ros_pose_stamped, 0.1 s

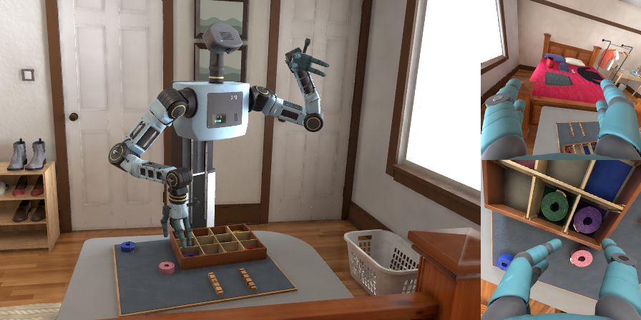R 266 -361 107, -9 -2 -100, 99 -7 -9, 57, tips 19 -6 130, 19 67 131, -19 92 115, -19 -28 131. L 407 157 711, 80 -59 -13, -56 -80 21, 112, tips 19 66 131, 19 -66 131, -19 -66 131, -19 66 131. Base. Camera 1416 -1171 739, -69 68 -24, 69 72 4
right_pose: {position: {x: 0.2656, y: -0.3610, z: 0.1067}, orientation: {x: -0.732, y: -0.680, z: 0.042, w: 0.023}}
right_gripper: {position: 0.0571}
right_thumb: {thumb_x: 0.0186, thumb_y: -0.0062, thumb_z: 0.1301}
right_index: {index_x: 0.0186, index_y: 0.0671, index_z: 0.1307}
right_middle: {middle_x: -0.0186, middle_y: 0.0919, middle_z: 0.1150}
right_ring: {ring_x: -0.0186, ring_y: -0.0279, ring_z: 0.1310}
left_pose: {position: {x: 0.4073, y: 0.1571, z: 0.7109}, orientation: {x: 0.734, y: -0.158, z: 0.601, w: 0.275}}
left_gripper: {position: 0.1117}
left_thumb: {thumb_x: 0.0186, thumb_y: 0.0661, thumb_z: 0.1310}
left_index: {index_x: 0.0186, index_y: -0.0661, index_z: 0.1310}
left_middle: {middle_x: -0.0186, middle_y: -0.0661, middle_z: 0.1310}
left_ring: {ring_x: -0.0186, ring_y: 0.0661, ring_z: 0.1310}
base: {forward: 0.0000, left: 0.0000, turn_left: 0.000}

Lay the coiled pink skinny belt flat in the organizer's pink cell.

right_pose: {position: {x: 0.2690, y: -0.3903, z: 0.1043}, orientation: {x: -0.781, y: -0.624, z: 0.024, w: 0.008}}
right_gripper: {position: 0.0570}
right_thumb: {thumb_x: 0.0186, thumb_y: -0.0063, thumb_z: 0.1301}
right_index: {index_x: 0.0186, index_y: 0.0670, index_z: 0.1308}
right_middle: {middle_x: -0.0186, middle_y: 0.0917, middle_z: 0.1156}
right_ring: {ring_x: -0.0186, ring_y: -0.0283, ring_z: 0.1309}
left_pose: {position: {x: 0.4073, y: 0.1569, z: 0.7109}, orientation: {x: 0.733, y: -0.158, z: 0.601, w: 0.275}}
base: {forward: -0.0001, left: 0.0000, turn_left: 0.000}
